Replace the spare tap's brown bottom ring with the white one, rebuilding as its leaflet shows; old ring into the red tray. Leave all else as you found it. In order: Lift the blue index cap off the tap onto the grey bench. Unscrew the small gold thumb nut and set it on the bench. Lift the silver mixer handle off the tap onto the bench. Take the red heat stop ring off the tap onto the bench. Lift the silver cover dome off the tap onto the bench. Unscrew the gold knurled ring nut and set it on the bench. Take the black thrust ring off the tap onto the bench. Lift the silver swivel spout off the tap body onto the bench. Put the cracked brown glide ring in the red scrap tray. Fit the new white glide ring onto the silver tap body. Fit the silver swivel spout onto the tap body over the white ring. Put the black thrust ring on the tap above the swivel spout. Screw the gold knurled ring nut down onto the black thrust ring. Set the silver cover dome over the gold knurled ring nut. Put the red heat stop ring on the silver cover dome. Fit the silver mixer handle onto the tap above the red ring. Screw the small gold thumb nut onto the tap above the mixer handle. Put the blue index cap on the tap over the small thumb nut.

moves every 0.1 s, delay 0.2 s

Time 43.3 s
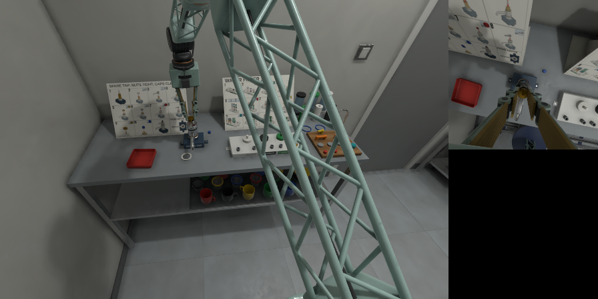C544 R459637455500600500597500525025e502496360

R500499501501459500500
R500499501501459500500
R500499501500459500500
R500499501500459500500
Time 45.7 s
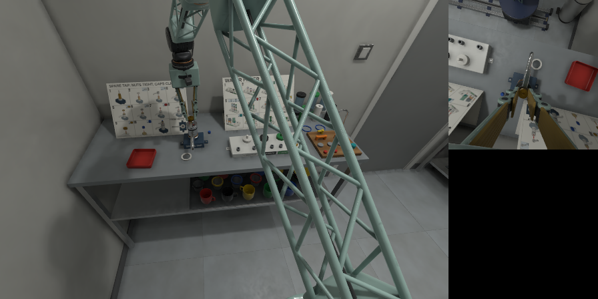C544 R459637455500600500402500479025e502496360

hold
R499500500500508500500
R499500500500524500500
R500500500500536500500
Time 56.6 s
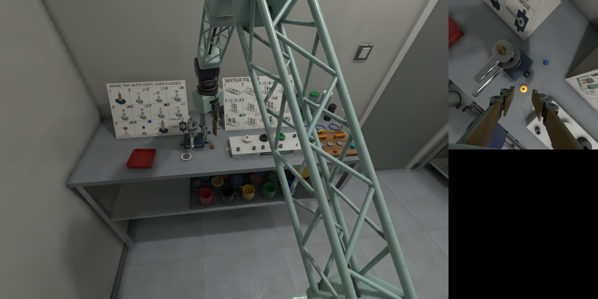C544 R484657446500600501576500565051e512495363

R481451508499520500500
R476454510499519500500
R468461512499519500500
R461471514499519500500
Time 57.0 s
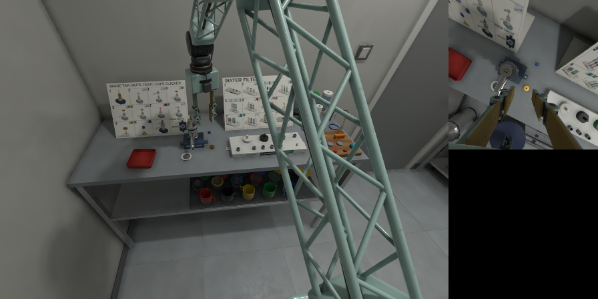C544 R477636449500600501592500540051e512487356

R462488514500516500500
R470505511500513500500
R482522507500508500500
R492537504
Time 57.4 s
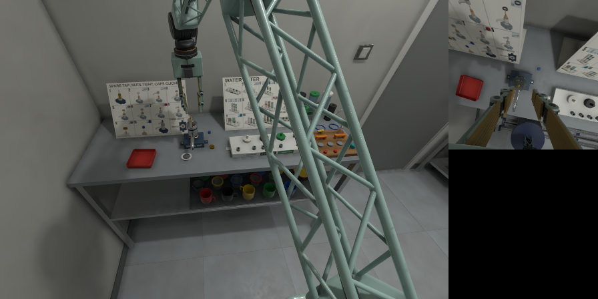C544 R463626454500600500599500516051e506489355

R498538501501501501500
R500529500
R500517499
R500508500
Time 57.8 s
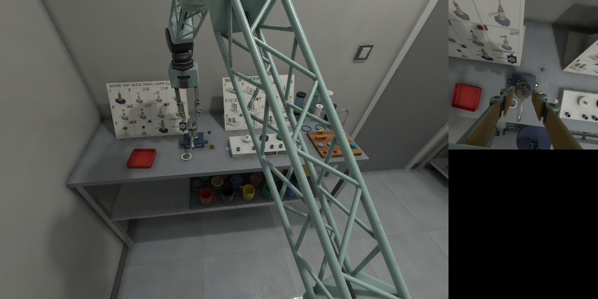C544 R460639455501600500599499510051e501497361

hold
hold
hold
hold
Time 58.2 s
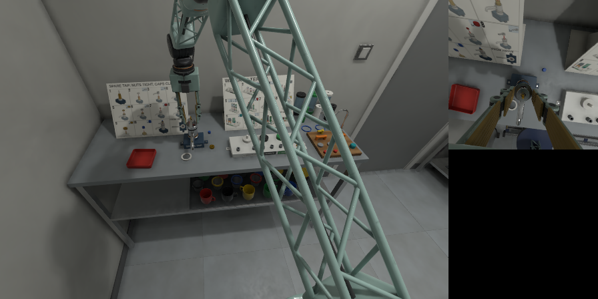C544 R460642455500600500599500510051e501498362

R500500500500500500460
R500500500500500500460
R500500500500500500460
R500500500500500500460
R500500500500500500464
hold
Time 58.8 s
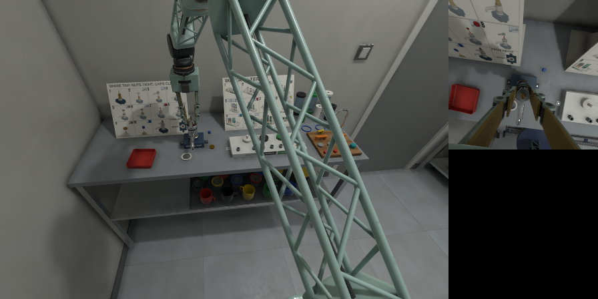C544 R459642455500600500599500510036e501498362

hold
hold
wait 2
R500489500
R500477500
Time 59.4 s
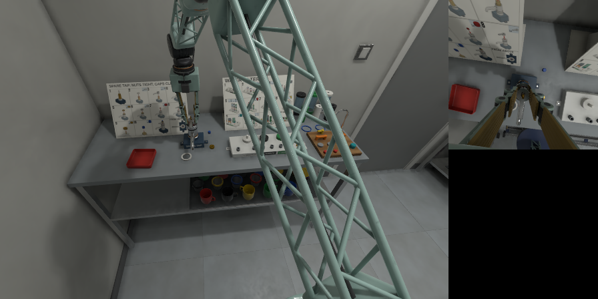C544 R460642455500600500599500510035e501498362

R500468500
R497471500
R485480501
R471490502
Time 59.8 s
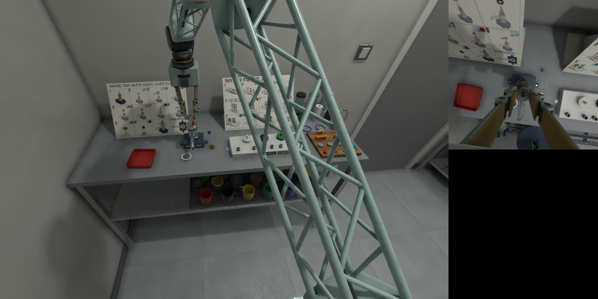C544 R459634455500600501599500510035e502495359

R457504505
R450513505
R447520505
R449525505
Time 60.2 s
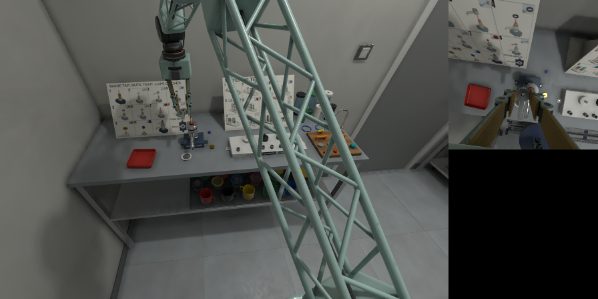C544 R449629456500600500599500510035e497497359

R453530505
R456535505501499502500
R460540504
R465545504
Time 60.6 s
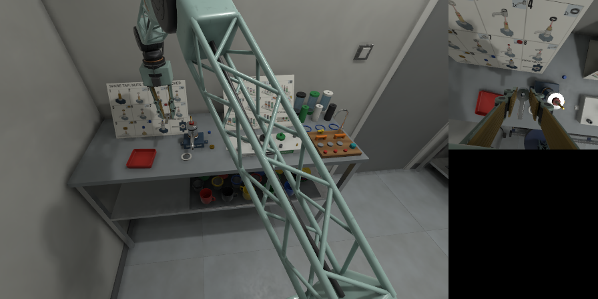C544 R428638458502600499599498510035e483512364

R472549503
R478551502
R485551501
R491547502
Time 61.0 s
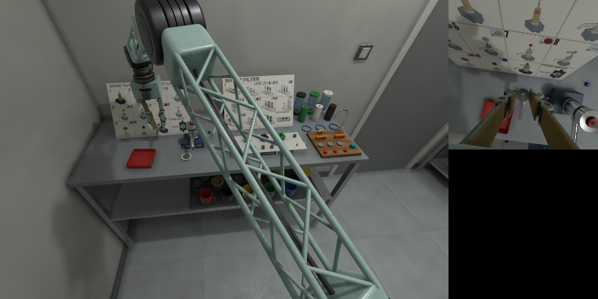C544 R413656459501600499599499511035e473528368

R497535501
R499523500
R501511500
hold
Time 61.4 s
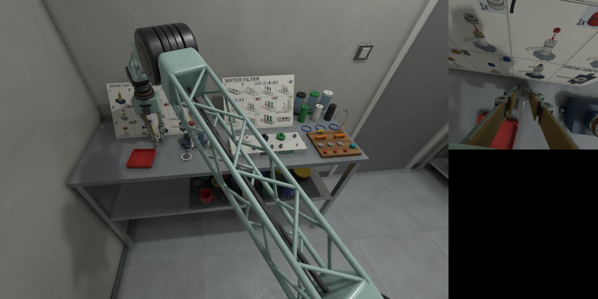C544 R409675460501600500599499511035e468540371

R501501500
hold
hold
R500501500500500500512
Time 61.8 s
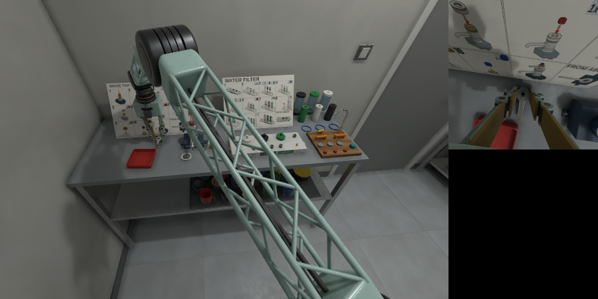C544 R409677460500600500599500511035e468540372

hold
hold
hold
hold
hold
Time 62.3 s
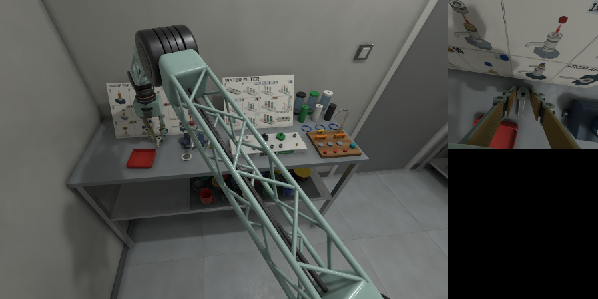C544 R409678460500600500599500511047e468541372

R500498500
R500489500
R501477500500500500492
R505462499
R510453499
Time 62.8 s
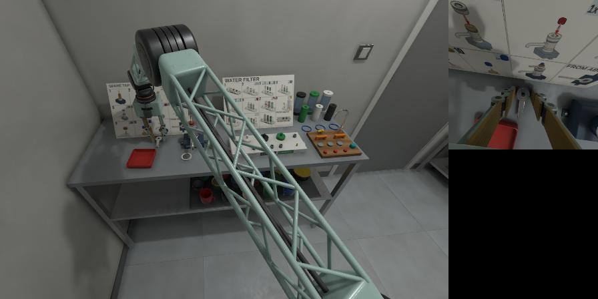C544 R409676460500600500599500511047e468540372

R519449498
R526453498
R533458497
R536460497
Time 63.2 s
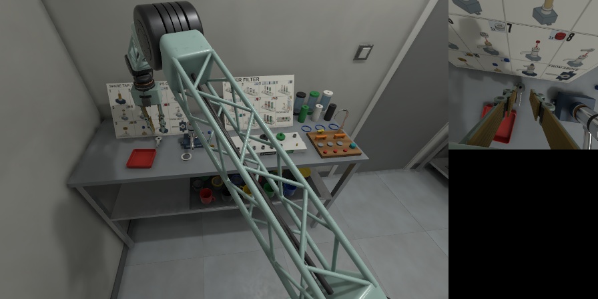C544 R413658460499600501599500511039e473527368

R539463496
R542466496
R545469496
R547473496
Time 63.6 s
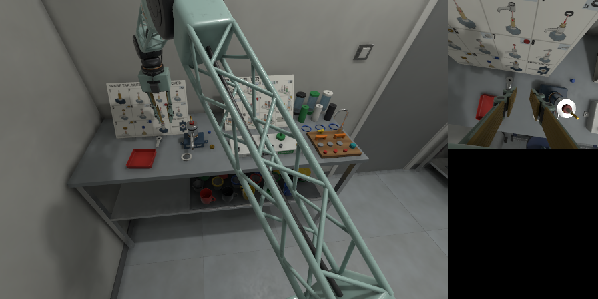C544 R428641458499600501599501511039e484511363

R549479495
R548486496
R539499497
R528513498
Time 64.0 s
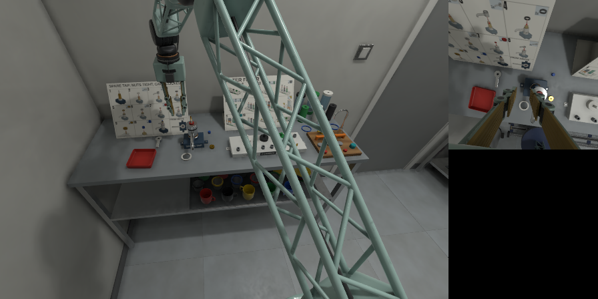C544 R447630456499600501599501511039e496497359

R514528499
R505536500
R500532500
R500521499
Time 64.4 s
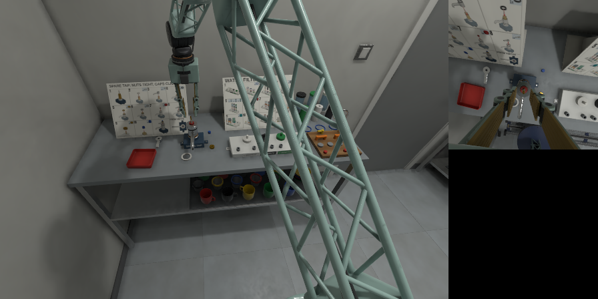C544 R459634455499600501599501511039e503495359

R500509500
R499503500
hold
R500500499500501500461
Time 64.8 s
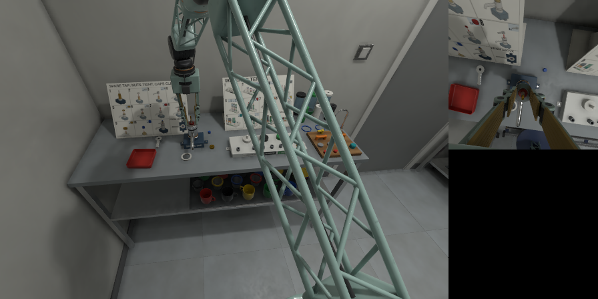C544 R460644455500600500599500511039e501499362

R500500500
hold
hold
hold
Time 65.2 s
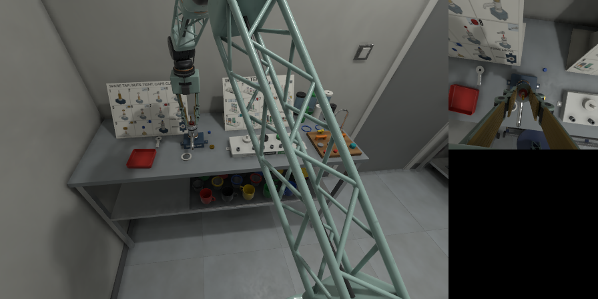C544 R459644455500600500599500510031e501499362

hold
hold
hold
R500488500
R500475500
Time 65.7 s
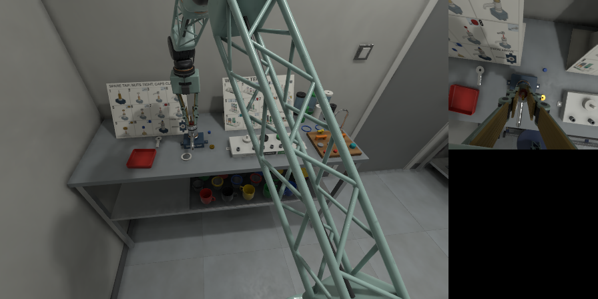C544 R459644455500600500599500510023e501499362

R500463499
R500464499
R503471491
R506480480
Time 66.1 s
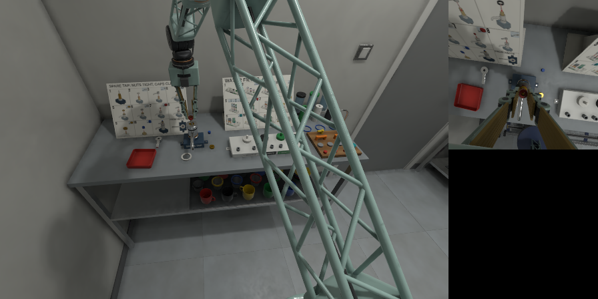C544 R459633455500600501599500510023e502495359

R509492463
R512500451
R514510446
R514518448
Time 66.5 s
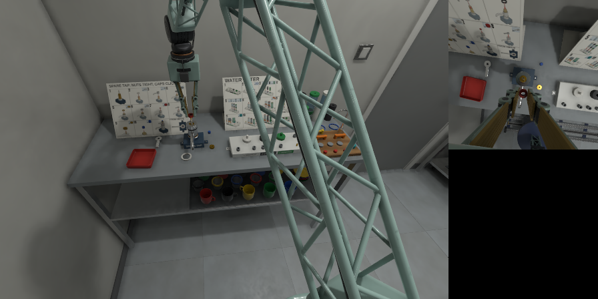C544 R462626444499600501599501510023e505486351

R512528453
R510536459
R508544468
R506551476
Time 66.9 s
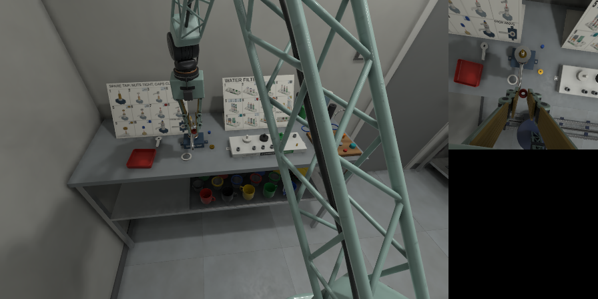C544 R468635423499600502599501510023e508476340

R504554486
R502556494
R500553498
R500549499
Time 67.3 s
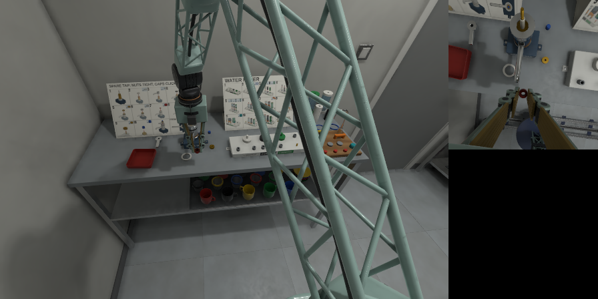C544 R470657414500600500599500510023e504481345

R500535500
R500522500
R500510500
hold
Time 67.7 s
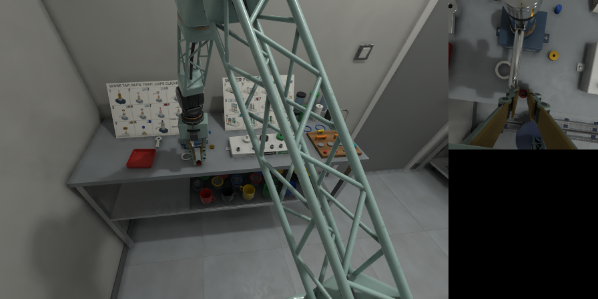C544 R470675414500600500599500510023e499492355

hold
R500501500500500500512
hold
hold
hold
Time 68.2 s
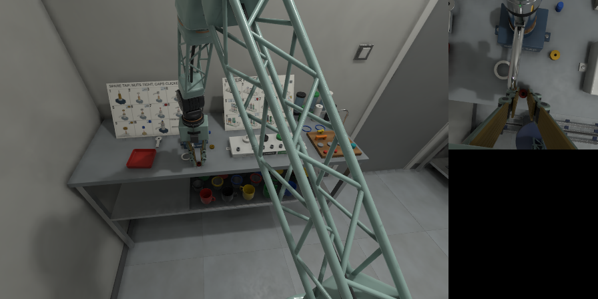C544 R470676414500600500599500510023e499493356

R500497500
R500487500
R500474500
R500459500
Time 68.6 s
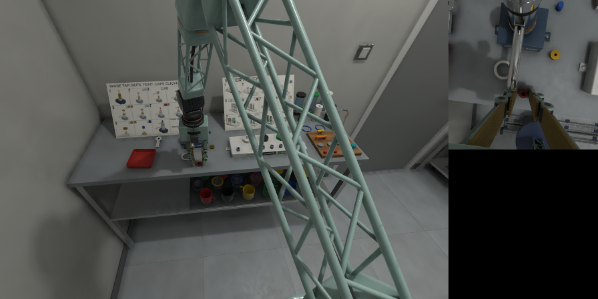C544 R470676414500600500599500510036e499493356

R500449501500500500536
R500444504
R498444509
R495449520
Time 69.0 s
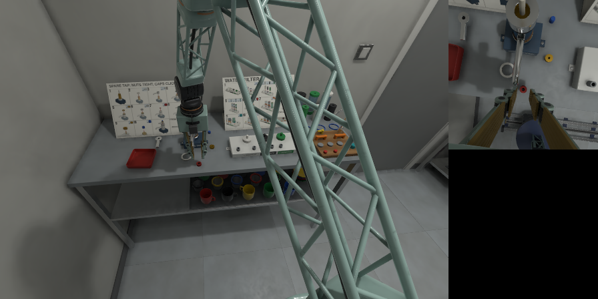C544 R470661414499600501599500510036e503484348

R492455530
R489464541
R487470547
R487479551
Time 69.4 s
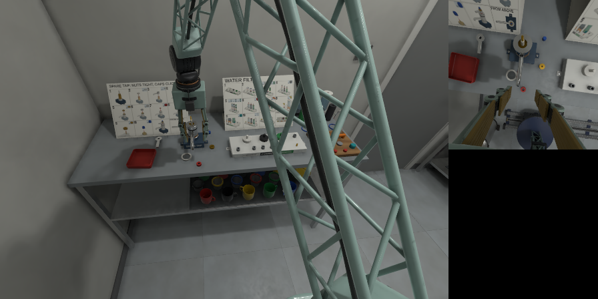C544 R468639422499600501599500510072e507477341

R487486553
R487494551
R489502544501500500500
R493514529
